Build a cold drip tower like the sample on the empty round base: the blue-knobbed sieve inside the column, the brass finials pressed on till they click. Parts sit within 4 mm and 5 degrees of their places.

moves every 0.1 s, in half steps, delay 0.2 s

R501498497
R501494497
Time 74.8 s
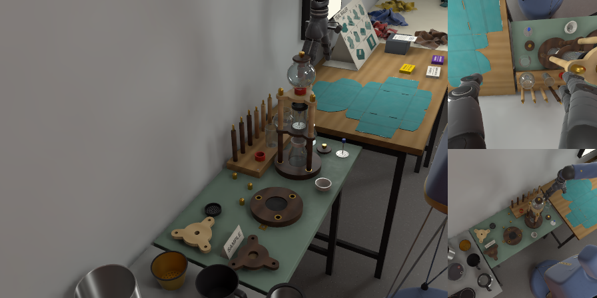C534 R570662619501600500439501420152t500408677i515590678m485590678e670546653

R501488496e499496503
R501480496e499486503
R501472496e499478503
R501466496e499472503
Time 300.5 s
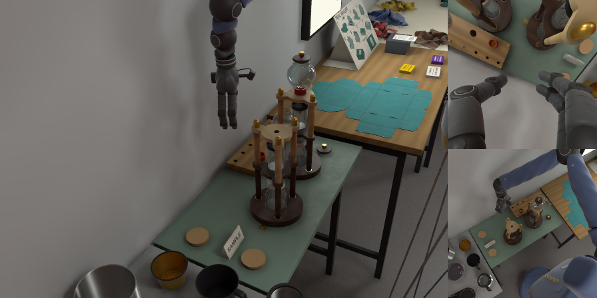C534 R492676552503600501494501400059t500459676i515540678m485540678e567528601

R538558558501464497500e530564542
R543562559501464497500e528558537
R548570557501464497500e533560539
R548570555501464497500e535566536
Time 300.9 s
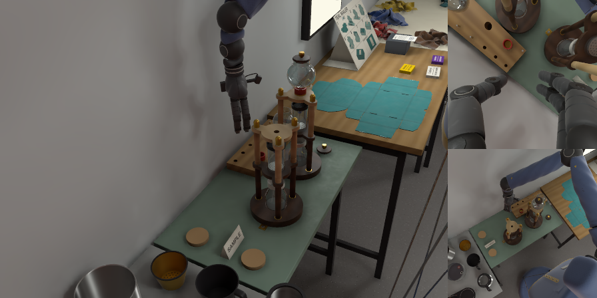C534 R500689566505600502522501403059t500459676i515540678m485540678e574540610

R548578549501466497500e534578534
R544582544501470497500e529578526
R535586532501476497500e517570511
R525584521499482498500e518584508
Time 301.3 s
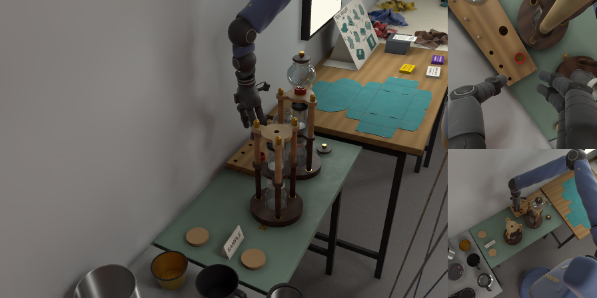C534 R510705578507600504547500412059t500459676i515540678m485540678e581555617

R510564509500488500500e511572502
R506546500
R499518498
hold
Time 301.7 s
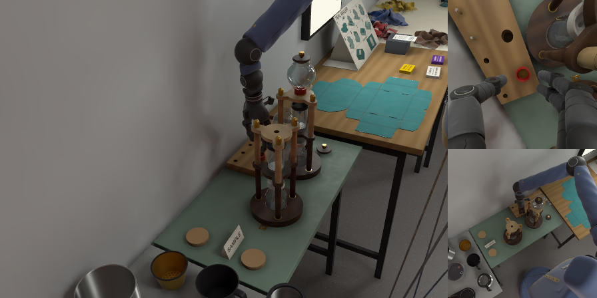C534 R514722582508600504558499418059t500459676i515540678m485540678e583568618

hold
hold
hold
hold
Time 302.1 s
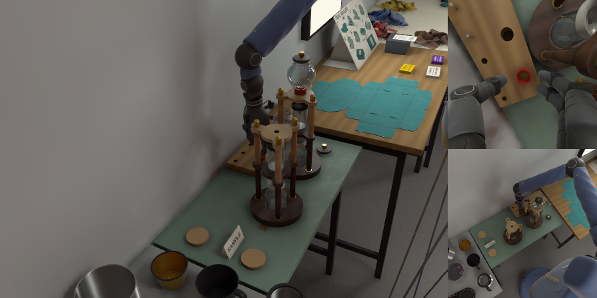C534 R515724582507600504557499418059t500459676i515540678m485540678e584569618

hold
R499496496
hold
R501496497
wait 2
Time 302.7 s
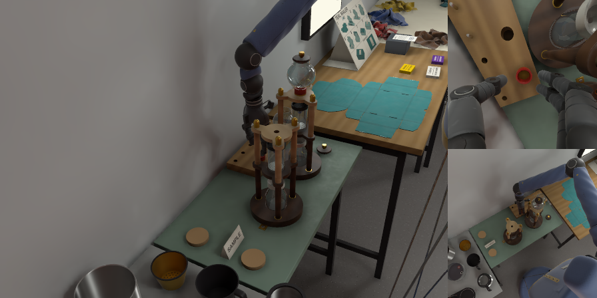C534 R514724582507600504557499418059t500459676i515540678m485540678e583569618

R501506497t500505500i500496500m500495500
R501518497
R501532496t500505500i500496500m500495500
R501538496t500505500i500496500m500495500e496544489
R501532497t500505500i500496500m500495500e507548495
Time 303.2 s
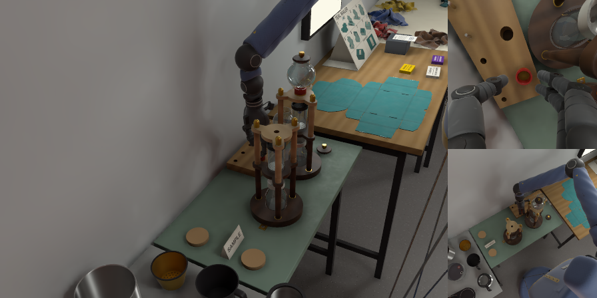C534 R514727582508600504557499418052t500462677i515537678m485536678e583572617

R502522499t500505500i500496500m500495500e510542498
R501510497t500505500i500496500m500495500
Rt500505500i500496500m500495500
Rt500505500i500496500m500495500
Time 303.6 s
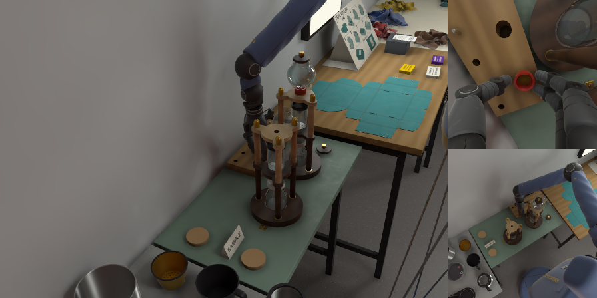C534 R515734582508600504557499418041t500468677i515533678m485531678e584579616

Rt500505500i500496500m500495500
Rt500499500i500496500m500499500
R501494497t500499500i500496501
R501484497i500496501
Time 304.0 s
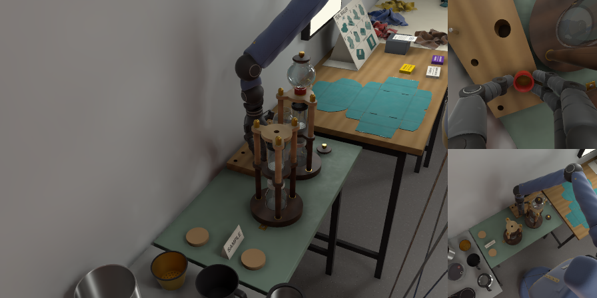C534 R514734582508600504557499418033t500472677i515528678m485527679e584579616

R501468497i500495500
R501454497t500503499i500498499m500497499
R501444497t500507498i500496498m500494498
R497430492t500511497i500494498m500491498
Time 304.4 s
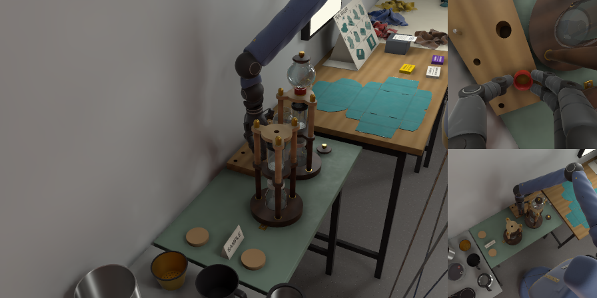C534 R514729582507600504557499418032t500471677i515524679m485527678e585576618

R495414487t500502500i500497500m500498500
R489404476t500502501i500497501m500498501e492444503
R485402471t500501502i500498501m500498501
R482400462i500496501m500497501
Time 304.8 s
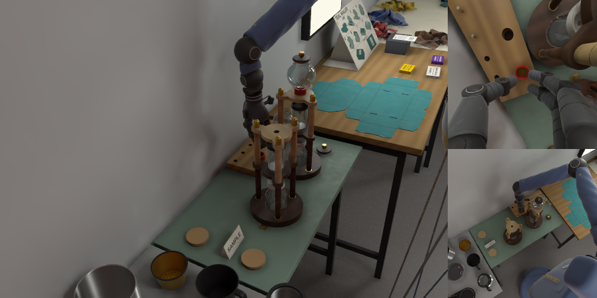C534 R514713580507600504557500418019t500478675i515520677m485521677e587565621

R480404458t500504500i500495500m500496500e478444487
R478408451t500505500i500495500m500495500e469434479
R478410446t500505500i500495500m500495500e469440473
R481412443499506498500t500504500i500495500m500495500
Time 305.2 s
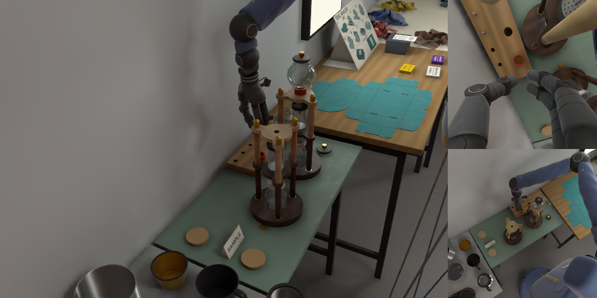C534 R509693573507600504557500418013t500481676i515516678m485518678e583551618

R482412438500514500500t500505500i500495500m500495500
R487416436500520500500t500505500i500495500m500495500e475450473
R492416433500526500500t500505500i500496500m500495500e472426465
R501418427499530498500t500502500i500499500m500498500e478426468
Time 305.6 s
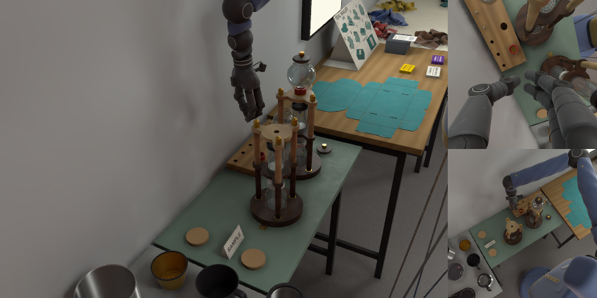C534 R505674560507600504551500414002t500487676i515510678m485512678e578540614

R509420424499532498500t500504498i500496498m500496498e485446476
R519430425499534498500t500508496i500492497m500493497e490448478
R528434426499536498500t500511495i500491496m500491496e491442476
R541442425499534498500i500492497e496458484
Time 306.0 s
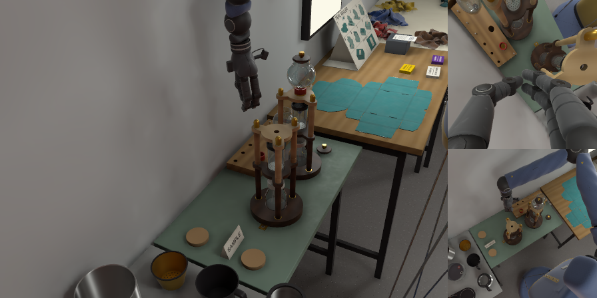C534 R506657545507600502531500405000t500491676i515507677m485508677e574525607

R553454423499532498500t500503499i500497499m500499500e501482496
R561472427499530498500t500499501i500500501m500501501
R563494434499526498500
R549524452499520498500i500499500
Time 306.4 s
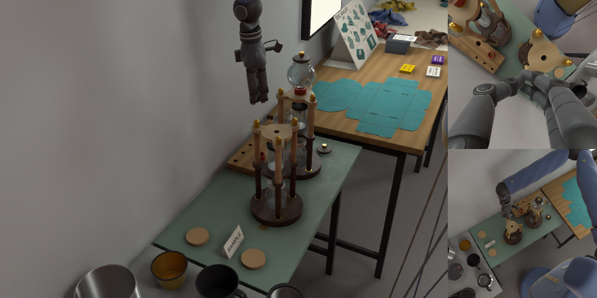C534 R515646529508600501505500400000t500493675i515505677m485506677e574519605

R530544470499514498500t500501500e490536502
R513548484m500499500e492532503
R504536494
R503520497
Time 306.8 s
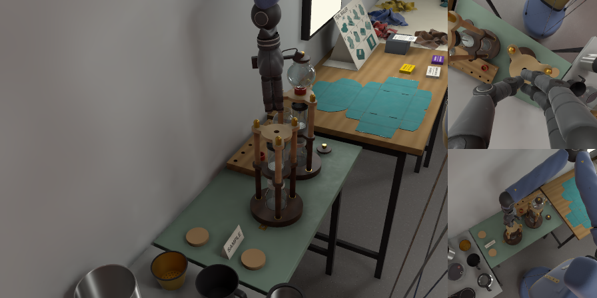C534 R524652521508600500492500400000t500492676i515506678m485506677e571525604

hold
hold
R501496496
hold
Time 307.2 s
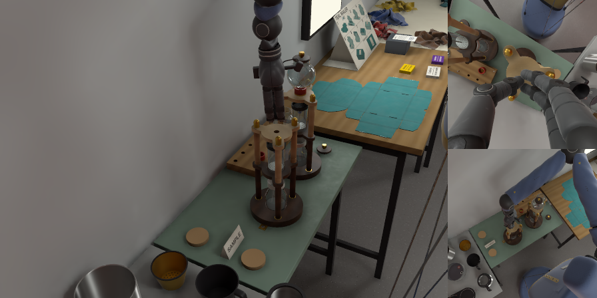C534 R525656520509600499492500400000t500492676i515506678m485506678e571527604

hold
hold
hold
hold
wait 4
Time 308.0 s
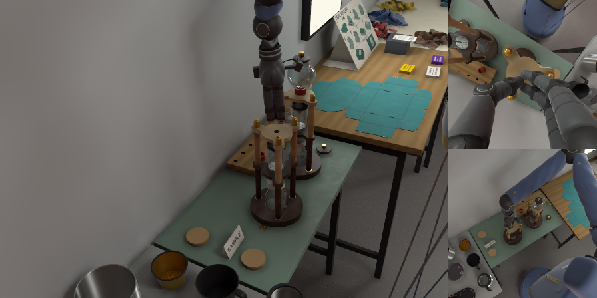C534 R524656520509600499492500400000t500492676i515506678m485506678e571527604

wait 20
R499490509500498500500t500499500i500501500m500501500
R495482527500494500500t500489501i500511501m500511501
R491488558501484502500t500476501i500523501m500524501
R488502583501476502500t500472500i500529500m500528500
R484514595500470500500m500522500e542498540
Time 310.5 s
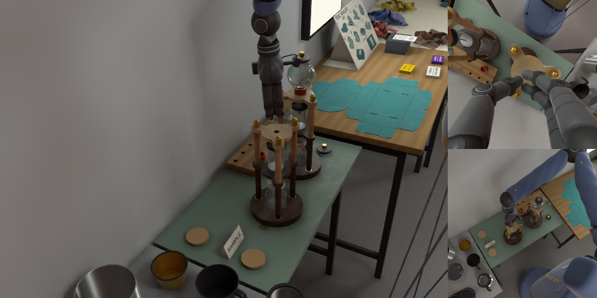C534 R523654527508600500498500400010t500482677i515515679m485515678e575525608

R482524598500464500500i500513499e535500532
R483530593501462502500t500496500m500505500e531504527
R485534586501462502500
R485538588503462501500
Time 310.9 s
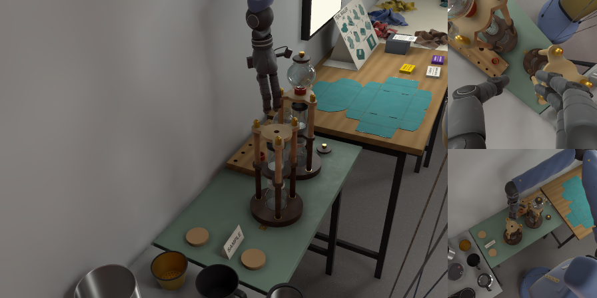C534 R520659549508600501523499403052t500462676i515536678m485537678e583525615

R485544588503464501500
R486552584500466500500e512522515
R487562581500470500500
R489574570503480501500
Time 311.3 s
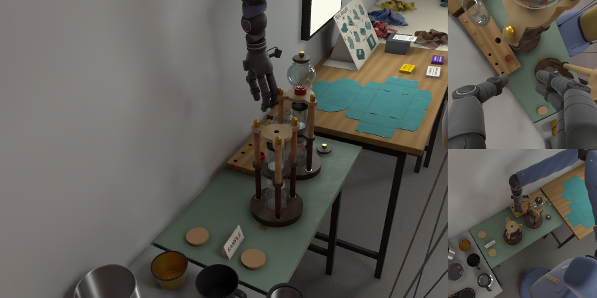C534 R516670569508600503549498413053t500462677i515537678m485537678e587528619

R493586556503490501500
R493594534e487564498
R498602513e480568492
R499606498e476576487
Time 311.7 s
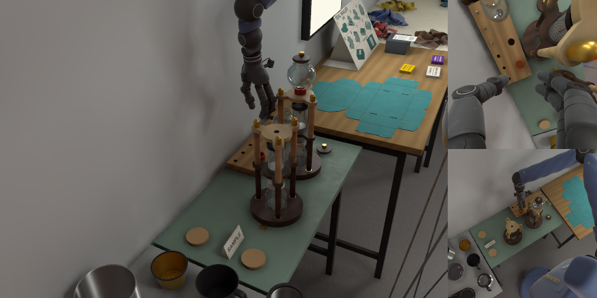C534 R514689582508600504557498418053t500462677i515537678m485537678e586539620

R501606496
R502602495e499606498
R502594495e517626506
R504572499e511596500
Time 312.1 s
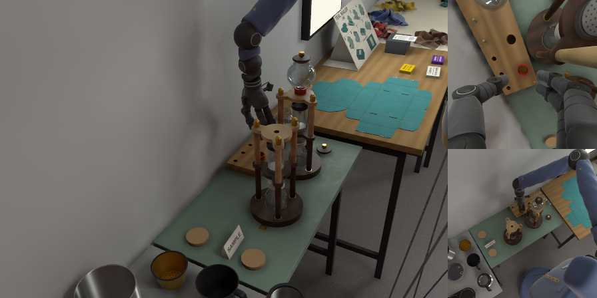C534 R514712582508600504557498418053t500462677i515537678m485537678e583557618

R503546497e500554494
R500518494
hold
hold
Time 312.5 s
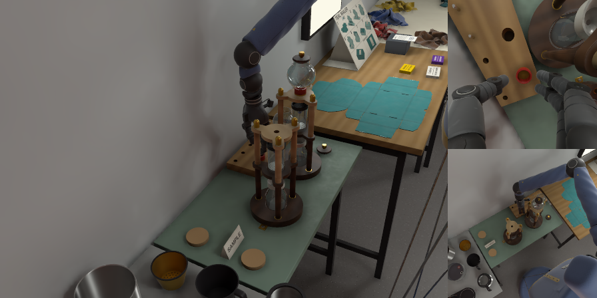C534 R514724582508600504557499418053t500462677i515537678m485537678e584570618

hold
R502508499
R501520497
R501532497
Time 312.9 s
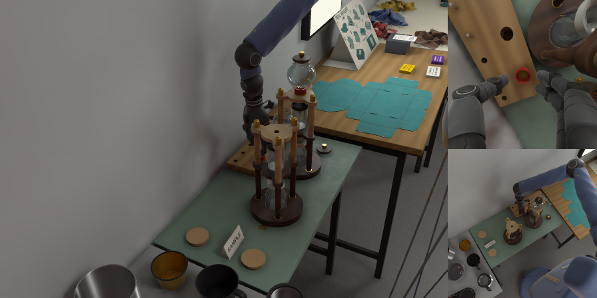C534 R515725582508600504557499418053t500462677i515537678m485537678e584571618

R499538498
R501534496
R501524496
R501510497
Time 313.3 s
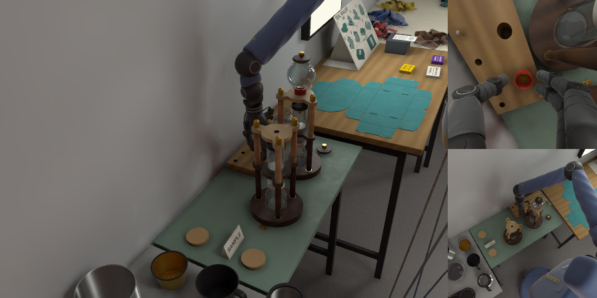C534 R514732582508600504557499418053t500462677i515537678m485537678e583576616

hold
R501500497503500501500
hold
hold
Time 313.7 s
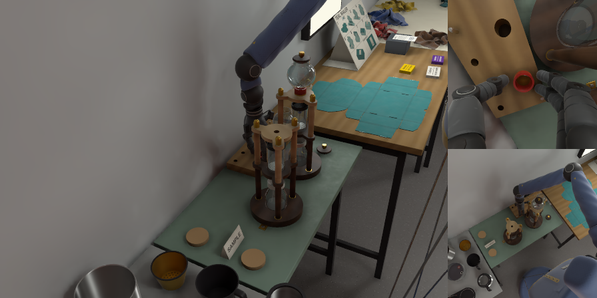C534 R514734582507600504557499418053t500462677i515537678m485537678e583577616

Rt500504500i500496500m500496500
Rt500505500i500495500m500495500
Rt500505500
R502500499t500505500i500495500m500495500
Rt500505500i500495500m500500501
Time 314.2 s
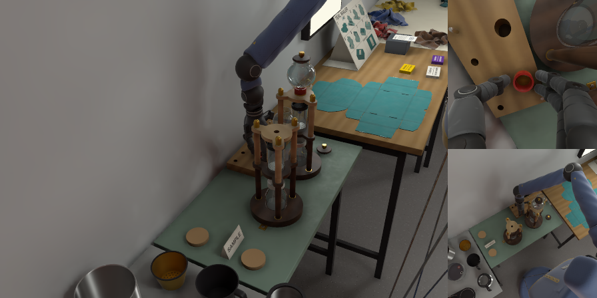C534 R514734582507600504558499418046t500466677i515533678m485536678e583577616

Rt500505500m500501500
Rt500505500i500495500
Rt500505500i500495500
Rt500505500
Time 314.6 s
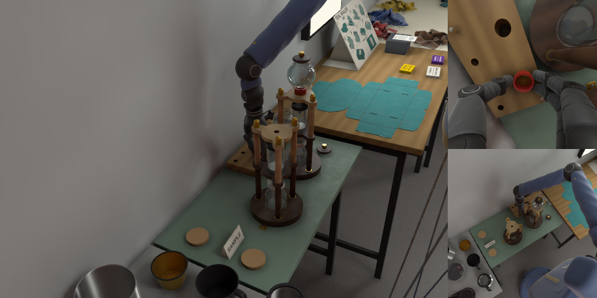C534 R514734582507600504558499418038t500472677i515528678m485536678e583577616

Rt500502499i500499499m500498500
Rt500506497i500495498m500494499
Rt500510496i500492497m500490498
R501498497t500510497i500491498
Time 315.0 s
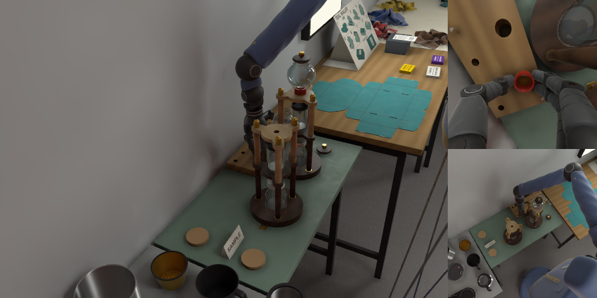C534 R514734582507600504557499418036t500474676i515527678m485536678e583577616

R501490497t500510497i500489497m500494499
R501480497m500496500
R501472497i500488497
R501470496
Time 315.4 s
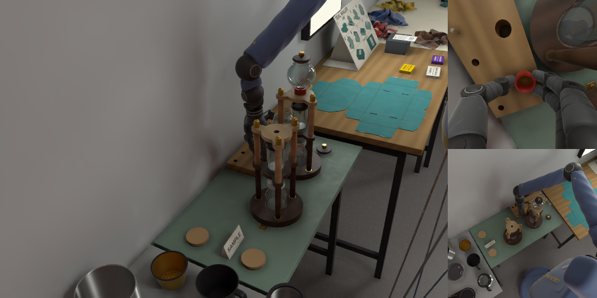C534 R514733582507600505557500418030t500476675i515528678m485529676e583577616

R501470496i500487497
R501476497
R501484497
hold
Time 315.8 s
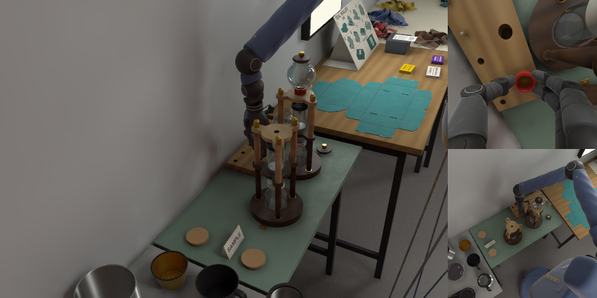C534 R514727582507600505557500418030t500476676i515527678m485529677e584573618

hold
R502498499
hold
hold
hold
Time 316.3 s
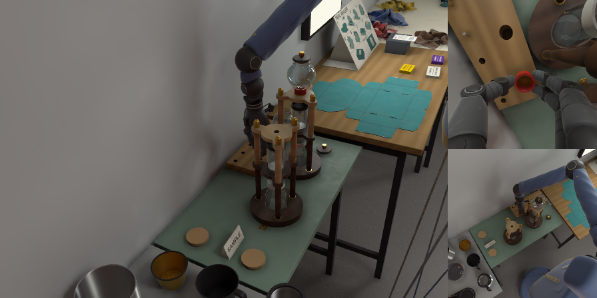C534 R514727582507600505557500418030t500476676i515527678m485529677e584573618

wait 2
R501482497e498488501
R501462496
R497436491
R495416485
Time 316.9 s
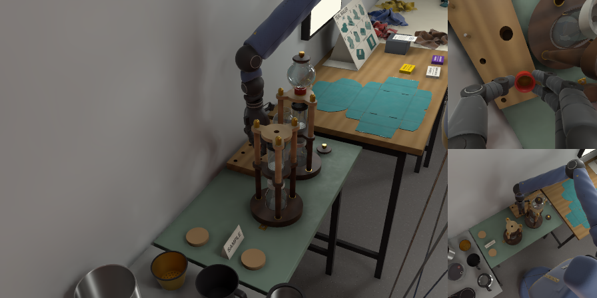C534 R515723582507600505557500418030t500476676i515527678m485529677e585570618

R489406476
R484402468e488446496
R480404463e479444489
R480406456e481448488
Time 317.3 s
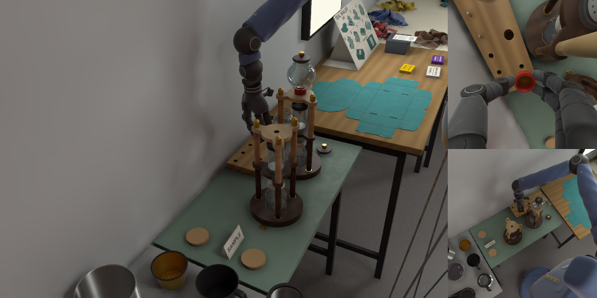C534 R512704578506600505557500418030t500476676i515527678m485529677e585558620

R478406451
R481412447
R482414445499506498500
R484416440497514499500e480460480
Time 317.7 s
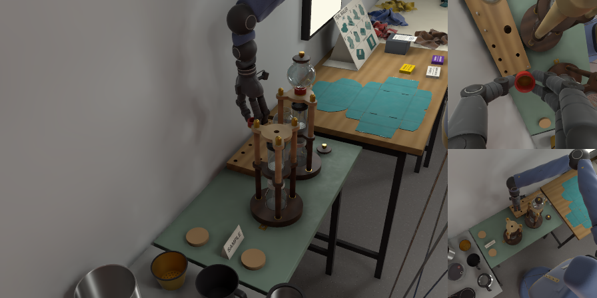C534 R507685568507600505557500418030t500476676i515527678m485529677e581547617

R487416436498522501500e482456481
R494420432500526500500t500509498m500495498e480438475
R502420429500530500500e479440471
R510424428498532501500e488452479
